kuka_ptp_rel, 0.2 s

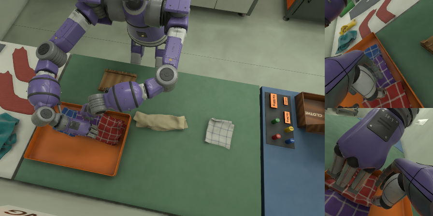R joints 103 32 -74 54 118 -74 -76, 608 -129 102, 0 14 -99, 1 99 14, 23, tips 15 28 124, 21 66 125, 4 66 125, -12 66 122. L joints 111 5 -88 68 97 -63 -31, 523 -127 102, 0 14 -99, 1 99 14, 24, tips 15 -27 124, 21 -66 125, 4 -66 125, -13 -66 121. Torso joints 401. Base. Camera 777 237 971, -38 -5 -93, -18 98 2

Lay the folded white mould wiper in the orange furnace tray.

R: PTP_REL {A1 0.33, A2 2.24, A3 -0.34, A4 5.05, A5 -1.25, A6 2.57, A7 5.03}
R: GRIP(33.1)
R: SET_thumb({thumb_x -0.1, thumb_y -6.1, thumb_z 0.0})
R: SET_index({index_x 0.1, index_y 5.9, index_z 0.5})
R: SET_middle({middle_x 0.0, middle_y 5.6, middle_z 0.7})
R: SET_ring({ring_x 0.0, ring_y 5.8, ring_z -0.1})
L: PTP_REL {A1 0.75, A2 2.45, A3 -0.09, A4 3.91, A5 -1.28, A6 0.92, A7 4.30}
L: GRIP(32.8)
L: SET_thumb({thumb_x -0.6, thumb_y 5.5, thumb_z 0.0})
L: SET_index({index_x -0.1, index_y -5.4, index_z 0.3})
L: SET_middle({middle_x -0.2, middle_y -5.4, middle_z 0.0})
L: SET_ring({ring_x 0.0, ring_y -6.8, ring_z 0.3})
